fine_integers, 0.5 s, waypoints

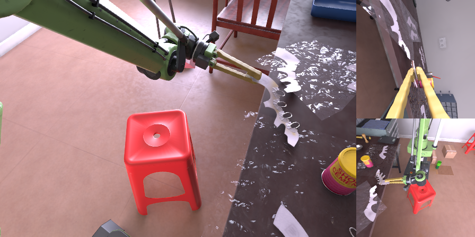R 807 -144 821, 14 -96 -25, 4 -25 97, 1. Camera 285 -261 1277, 49 38 -79, 55 -83 -7
80724,-14413,82114,18178,1315,1001,118

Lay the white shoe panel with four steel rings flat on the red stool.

79308,-9644,91526,18069,2010,1545,48
